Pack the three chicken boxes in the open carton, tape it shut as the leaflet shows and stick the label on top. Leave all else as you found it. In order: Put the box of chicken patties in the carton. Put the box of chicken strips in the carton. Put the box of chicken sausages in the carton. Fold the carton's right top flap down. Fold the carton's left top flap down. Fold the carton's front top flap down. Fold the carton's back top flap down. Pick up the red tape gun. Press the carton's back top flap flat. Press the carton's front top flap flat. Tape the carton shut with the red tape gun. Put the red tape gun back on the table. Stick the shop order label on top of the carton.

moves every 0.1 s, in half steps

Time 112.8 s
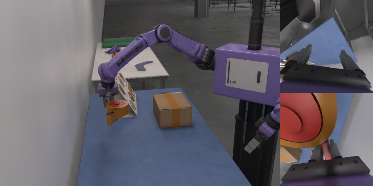C520 R454646602490594532404500471026e525558623 L609656512461587532437500423094e714600495

R504612499
R504620499497498499500e475556479
R504622499e474564482
R506620500e477566483
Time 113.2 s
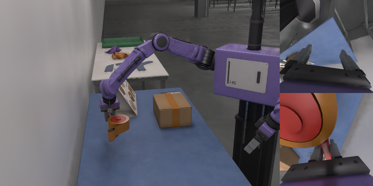C520 R454664601490594533404500471026e521567619 L608656512461587532437500423094e714601495

R506620498e478574481
R506618498e480578480
R504610499e486574486
R504596499496498500500e487570488
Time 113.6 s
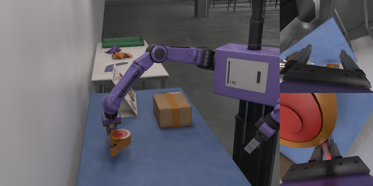C520 R455687601490594533404500471026e518580615 L609656512461587532437500423094e714600495

R504582499e490564491
R504570499e495556493
R501552497e497546493
R501536497498500501536e498534494
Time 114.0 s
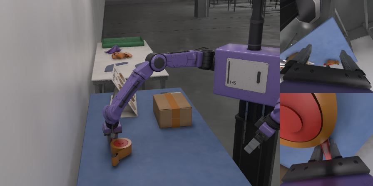C520 R455699601490594532404500470027e517591613 L609656512461587532437500423094e714601495

R499518498e498518501
R503508501500500500500
R501502502
hold
hold
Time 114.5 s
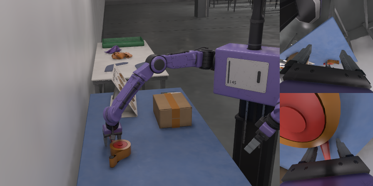C520 R455700601490594532404500470062e517593612 L609656512461587532437500423094e714600495

hold
R505468490
R507436478
R511412472
